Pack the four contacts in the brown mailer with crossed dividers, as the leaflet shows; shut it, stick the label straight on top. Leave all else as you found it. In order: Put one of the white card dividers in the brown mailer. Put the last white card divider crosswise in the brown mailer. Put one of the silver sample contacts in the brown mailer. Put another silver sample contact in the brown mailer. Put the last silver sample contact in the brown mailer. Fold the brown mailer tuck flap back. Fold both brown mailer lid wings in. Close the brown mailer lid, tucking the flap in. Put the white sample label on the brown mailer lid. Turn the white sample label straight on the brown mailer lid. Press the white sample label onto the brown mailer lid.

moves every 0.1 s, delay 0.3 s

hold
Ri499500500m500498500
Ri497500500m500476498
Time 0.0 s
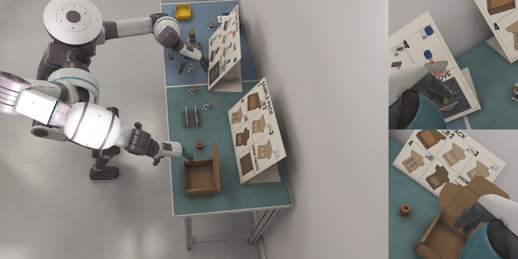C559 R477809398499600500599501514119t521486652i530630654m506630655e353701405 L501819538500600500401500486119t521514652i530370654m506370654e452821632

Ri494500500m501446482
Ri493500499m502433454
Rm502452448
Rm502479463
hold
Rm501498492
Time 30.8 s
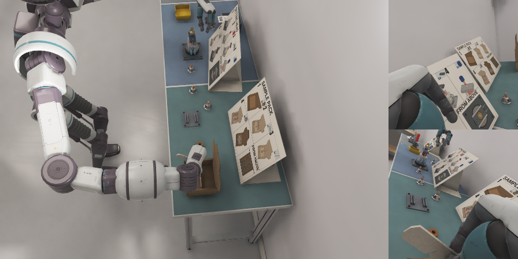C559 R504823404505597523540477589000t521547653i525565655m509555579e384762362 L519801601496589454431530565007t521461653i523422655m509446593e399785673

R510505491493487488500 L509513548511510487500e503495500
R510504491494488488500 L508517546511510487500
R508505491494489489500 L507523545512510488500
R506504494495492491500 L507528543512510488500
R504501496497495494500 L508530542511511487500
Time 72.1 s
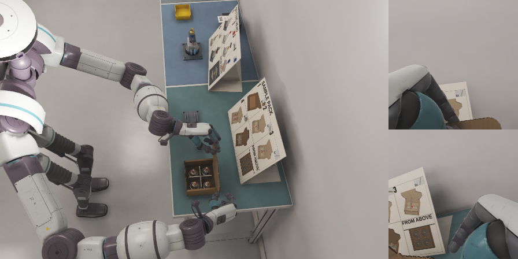C559 R529815359503561579600505493006t521539653i524577655m509554592e388790306 L522793403558572463419553476000t522453653i524431655m509446592e424809517

L490519500502500481500t500490497m500500496e484520506
L492522500502500481500m500500496e485519504
L495525500502499482500e487517502
L498525500502499483500t499495498i502511496m500500498e489513500
L502524501501500484500t500498499i500503499m500500501e492509498
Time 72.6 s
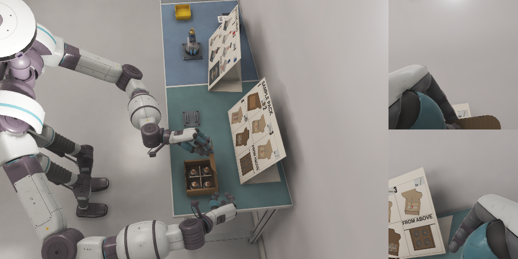C559 R528815360503561579600505493006t521539653i524577655m509554592e388790306 L515797402581547464444580478000t523449652i524430655m509446585e417818522

L504521501501500485500t501499499i500499500m500500502e495505497
L503517501t501499499i500498500
L502511500500500499500i500499500
L503508500500500505500t501500500
L503507501499500509500t501503500i500500499
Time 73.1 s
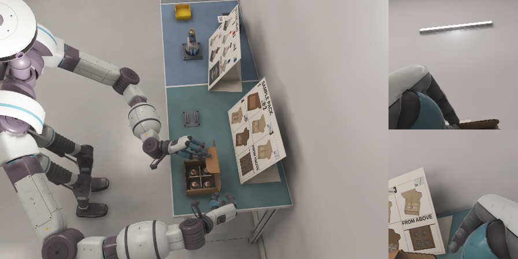C559 R529815359503561579600505493006t521539653i524577655m509554592e388790306 L513806402592521465472594481000t522451652i524429655m509446583e412824522

L503505500499500511500t500508501i499497499m500500503
L502503501499500511500t500511501i499497499m500499504
L501495503498500510500i499498499m500499504
L499489506496501510500t500504501i500500499m500500503e503496508
L498480509494503512500i500501499m500500503
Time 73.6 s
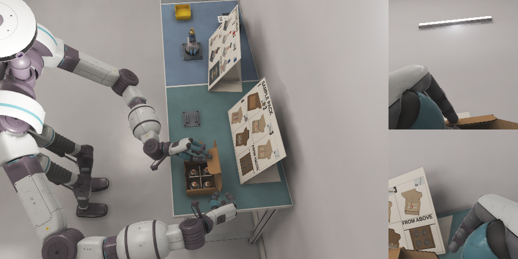C559 R529815360503561579600505493006t521539653i524577655m509554592e388790306 L514810402590528465464591480000t522454652i524423656m509446585e411825521

L497475512493504514500t500499500i500502499
L498476518493504515500m499500503
L498483524493504516500i500501500e503489525
L500491531492504516500t499500500i500501501e500488532
L502496536492504515500m500500501e497489535
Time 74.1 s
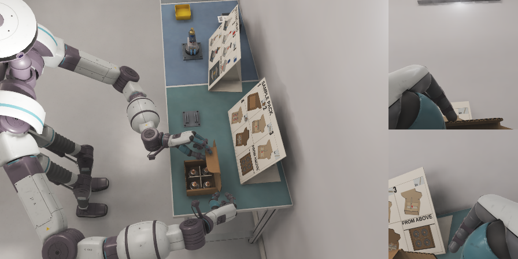C559 R529815360503561579600505493006t521539653i524577655m509554592e388790306 L513803405581543459445580475008t522462654i523421654m509445590e412823526

L503500536492504515500e496489535
L504503533492504516500e497488533
L506506527492504516500e499487528
L508510523492504516500e499487523
L510513518492504516500e500487518
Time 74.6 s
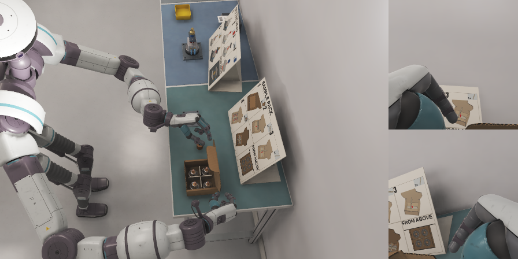C559 R529815360503561579600505493006t521539653i524577655m509554592e388790306 L513800421563557447423557470007t521461653i523423655m508445592e411818542

L511513515493504516500
L512517511493504516500
L513517510492504516500
L512516509492504515500
L511514508493504513500e505487508
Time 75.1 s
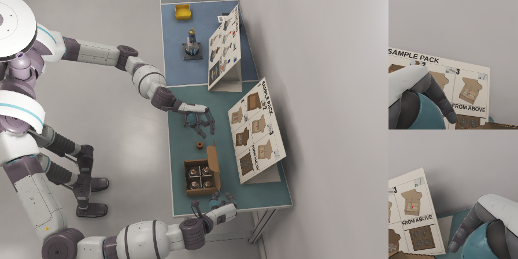C559 R529815359503561579600505493006t521539653i524577655m509554592e388790306 L516805431540563434409527470007t521461653i524423655m508445593e411811553

L508512506495503510500
L506508505497502507500
L503504502498501504500
hold
hold
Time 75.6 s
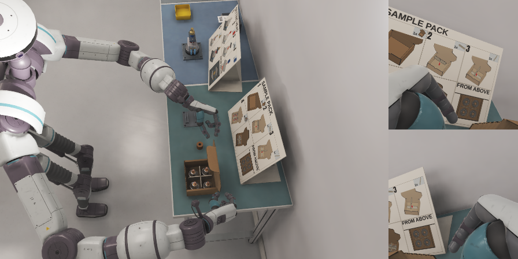C559 R529815360503561579600505493006t521539653i524577655m509554592e388790306 L521814435520562424403499475007t521461653i524423655m508445593e413806557

hold
R498502501500503500500 L500502498501497500500
R496504504500506501500 L499502494500493501500
R495504508500508501500 L499502488500491501500
R495502512500508500500 L499501484500491501500
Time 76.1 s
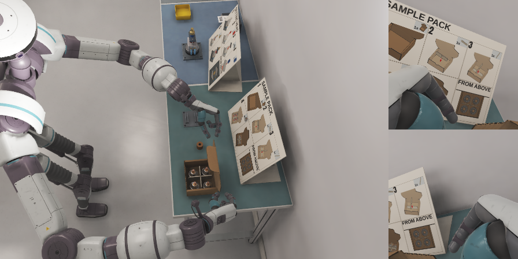C559 R529815360503561579600505492006t521539653i524577655m509554592e388790306 L522815436517561423403495475007t521461653i524423655m508445593e413805557

R496501516500507500500 L500501482500493500500
R497502518500505500500 L501501481500494500500e506506479
R498500516500504500500 L502500483501495500500
R498500512500504500500t500501500i500498500 L502500486501496500500t500498500i500502500
R499500508t500505500i500495500 L501500491t500495500i500505500
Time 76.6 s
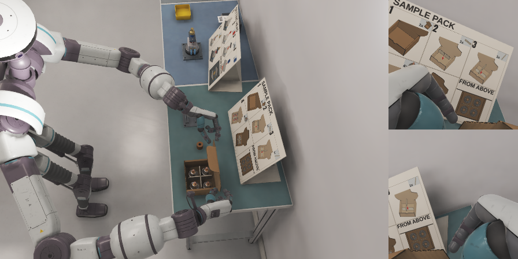C559 R527816366513561578598506479006t521539653i524577655m509554592e383788302 L522815429527561425408494462007t521461653i524423655m508445593e414811548

R499500504500502500500i500495500 L500501496500498500500t500495500i501505500
R499500502500507500500t500504500i500494500 L499500498500493500500t500495500i501506500
R498501501500512500500t500504500i501494500 L498501498500488500500t500495500i501506500
R496500501500514500500t500504500i501494500 L497500498500486500500t500495500i501506500
R496500500500514500500t500504500i501494500 L496500498500486500500t500497500i501505500e500508481
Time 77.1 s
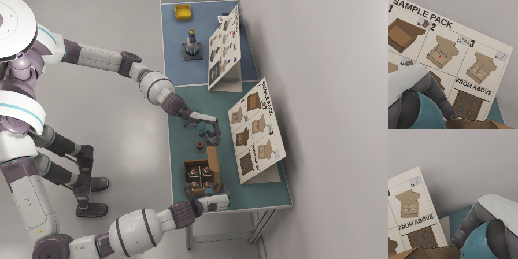C559 R527816370517561577597506475001t521542653i524573655m509554592e382788302 L523815424530561427410494457001t521457653i524427655m508445593e416812541

R496500501500514500500t500504500i500499499 L497499498501486499500t500497498i500504498e501506481
R496501502500514500500t500502499i500495498 L497500498501485500500t501491497i501509496m500500496
R494501503500515500500t501509497i501490497m500500498 L494501496500485500500t502485495i502513494
R491501503500516500500t502515495i502487495m500499496 L492500495500484500500t503486495m500500496
R489500504499517500500t502518494i502488495e495517506 L490500494501484500500i502512496m500500496e502504472
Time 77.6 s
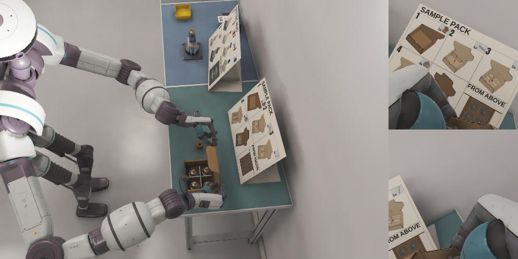C559 R525816370536561570586506450000t521545654i525568656m509554592e378787299 L522815423548561437424494436000t520454653i525433655m508445593e415817532

R489499505499517500500i502490496m500500496 L490500492501484500500m500500496e503502471
R489499507500513499500t502516495m500500496 L490500490500487499500m500500496e502502474
R489501509501509498500m500500496 L490501488499491499500i502513495m500500496
R490500511502505498500t502516495m500500496 L491500487498495498500
R491500514503502498500 L493500485498498497500t504491498m500500496
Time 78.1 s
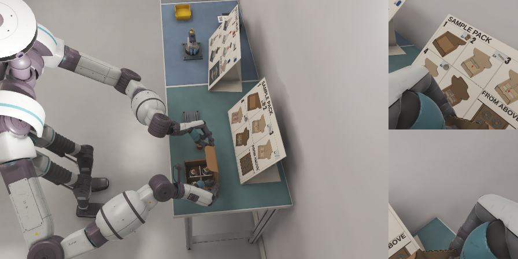C559 R521816372554561557569506428000t521545653i525562654m509554587e374794301 L518815422564561453444494417000t520451652i525433655m508445585e415820519

R493501515504500497500m500500496 L496501484498500496500
R496501515504499497500 L498501484497501496500m500499497
R498501515 L500501486
R498501514m500501498 L500500488499501499500
R496503512501498498500 L497502489500501498500
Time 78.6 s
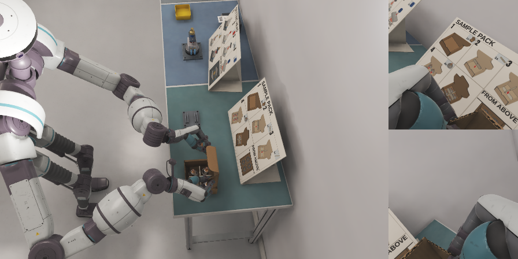C559 R517816376561556556564507423000t523544654i525564655m509554582e372801304 L515816416570556455449494414000t522451653i524431655m508445580e414823512

R492506510501498496500t499515495i502485494m500502499 L493505490500502496500t498490496i503518494e497503501
R487509508501497495500e486505498 L488508491500502495500t498488496e495506505
R485511508501497494500e482506497 L486510492500503494500
R484513507502497493500 L485513492500503493500
R484516506502497493500 L485516492500503493500
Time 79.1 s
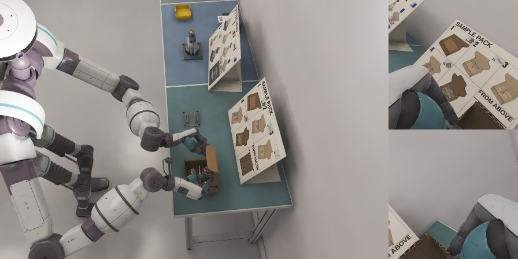C559 R515817378565552555563504423000t524545654i524568656m509555579e370805305 L513816413573552456450496413000t524452653i524427656m508444579e413824509

R485518506501497493500 L486518492500503493500
R486520506501497493500 L487520492500503493500
R488522505502497493500 L488522493500502493500e490510507
R489524504502497493500 L489523495501502493500e491508508
R491524502501498493500 L491523496501503493500e490508508
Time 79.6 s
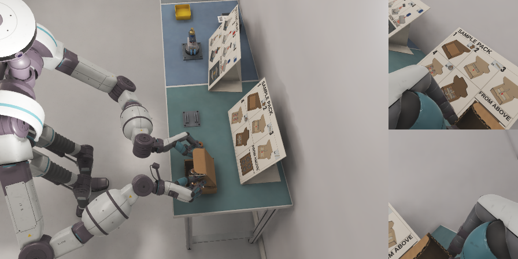C559 R507822378572542556563495423000t521543654i524568656m509556579e358811305 L505821413580541456450504413000t521452653i524427656m508444579e407829513

R494523501501498494500 L493521498500503494500e491507507
R497517502 L497515498500502497500
hold
hold
hold
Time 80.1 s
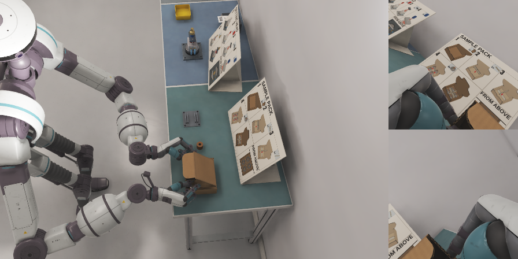C559 R501831377576530557563488423000t520541654i525566655m509556579e344825314 L500830413585531456451512414000t520452653i524427656m508444579e402834517

R502503501500497502500t503518495i502488495 L501502499500503501500t502491497i502514496
R502502500499496502500t503516495i502490496m500500499 L501501500501504501500t501497499i501505499
R502502500t503514496i502492497 Lt500501500i500499500
Rt503513497i501493498
Rt502513497i501494498 L500502499t500501500i500499500
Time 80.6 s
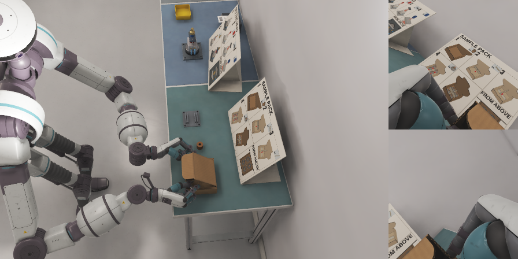C559 R501831377576530558563488424000t520541654i525566655m509556579e343827315 L499831413584530456450512414000t521452653i524427656m508444579e401835517

Rt502512497i500495498m500500501 L499501499500502502500
L496501500499505503500t500503500i500498499
Rt502512497i501496498m500500502 L492500502499508505500t500507500i499496498m500501503
L488498505500511508500t500509500i499495498m500502505
Rm500499502 L487496506502514510500t501501500i500501499m500503506e503490532
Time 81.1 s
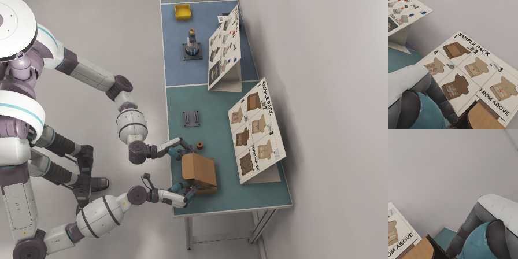C559 R502831377575531559564487424001t520540654i525566655m509556579e343825314 L499831413582532453447512416000t521454653i524423657m508444579e401834519

Rt501511497 L492496509505514512500t501502500i500501500m500500507e508484534
Rm500499502 L498496512508513512500t501504500i500499500m500500506e512479532
R500502500 L501495513509513512500t500509500i499494500m500499505e514476530
L502496514510513512500t500511500i499491500e515474528
Ri500497499 L503496513510514512500m500500503e516472526
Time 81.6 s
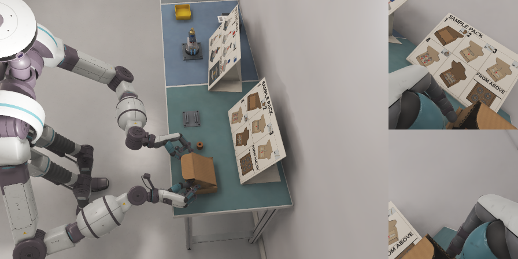C559 R502831377575531559565488425000t521540654i525566655m509555581e343825314 L493830415567544440432505427005t521460653i523421655m508447585e402831532

L505495512510514511500m500500503e516470524
L507495511510515508500e515469523
L509495509509517505500e514469523
L510496507508518503500e511471522
L512495505506519500500e509472520
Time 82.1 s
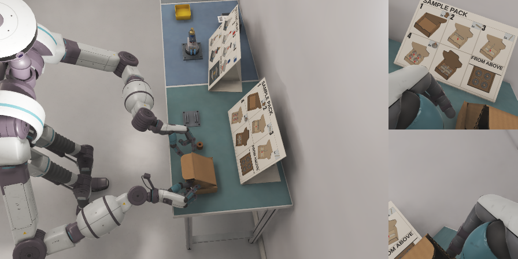C559 R502832377574531559565488425000t521541654i525566655m509555582e343825314 L494829422538568438414501448022t521472653i522412655m509446592e410818546

L513494503505519497500
L514495503504519496500
L514495501503519496500
L515495501502519495500e508474513
L515495500502519495500e509471511
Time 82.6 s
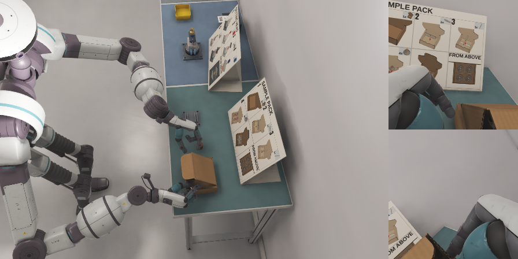C559 R502832377574531559565488425000t521541654i525566655m509555582e343825314 L498827424518577438402506479023t521472653i522412655m509446593e415803556

L514496501502519495500e511468508
L514495501502518495500e512466506
Rt500509498m500500501 L513496501502517495500e513466503
Rt499510498 L511496500502513496500e511470500
L508498501501509498500
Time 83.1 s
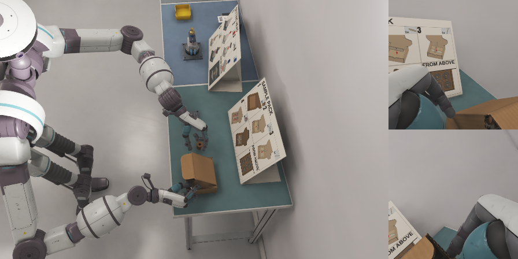C559 R502832377574531559565488425000t521541654i525566655m509555582e343825314 L505824424503579439402515515023t521472653i522412655m509446593e420789562

L504499501500505499500
hold
hold
hold
L500501497499502498500
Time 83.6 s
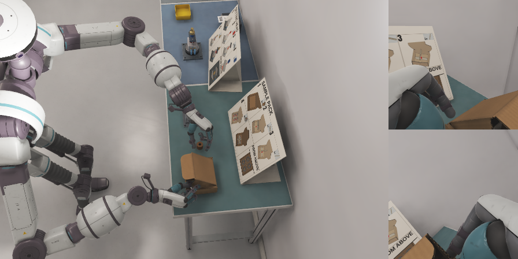C559 R502832377574531559565488425000t521540654i525566655m509555583e343825314 L508823424496580440407519532023t521472653i522412655m509446593e425776562

L500502494498504495500
L500504492497507493500
L500505490495509491500
L500504488494510490500
L499505487494510489500e513470491
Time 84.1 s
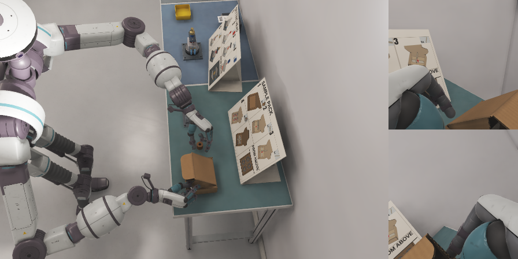C559 R502832377574531559565488425000t521541654i525566655m509555583e343825313 L508823423497579439410524535023t521472653i522412655m509446593e425776562

L501504488495509490500
Rt500508498i500497499 L501506491496508492500
Rt500503499i500499500 L502508494498505495500e514466481
Rt500499500i500501500 L500510495e507487487
L500508497500501500500e503499493
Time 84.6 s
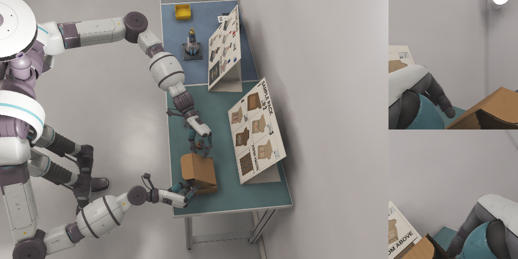C559 R502832377574531559565488425000t521541654i525566655m509555583e343825313 L508825416500573432423544547023t521472653i522412655m509446593e430765557

R499500500t500499500i500501500 L500503499e501501497
Ri500503501 L500503500e500502499
R498500500500499500500t500498499i499505501 L500503499e500502499
R495499499500496503500t500496499i498511501m500500503 L500506500e501503499
R491498496500492505500t500494499i497519500m500500506 L500507500e500504499
